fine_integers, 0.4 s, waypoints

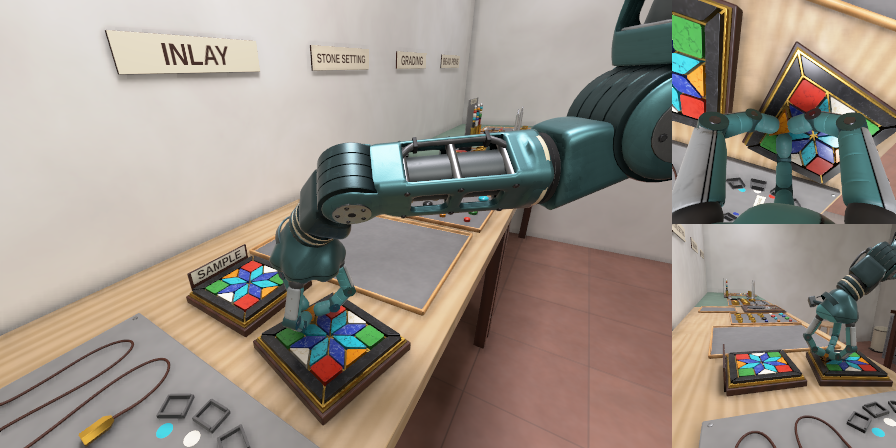R 353 247 35, 11 2 -99, -99 -12 -11, 13, tips 0 -15 137, 12 7 136, -13 7 136. Base. Camera 12 416 352, 76 -50 -41, -57 -82 -5
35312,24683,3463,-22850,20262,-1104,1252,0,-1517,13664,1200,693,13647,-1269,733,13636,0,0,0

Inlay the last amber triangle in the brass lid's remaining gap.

35438,24596,2691,-22776,20049,-1343,0,0,-828,13160,302,-106,12855,-367,-69,12756,0,0,-1
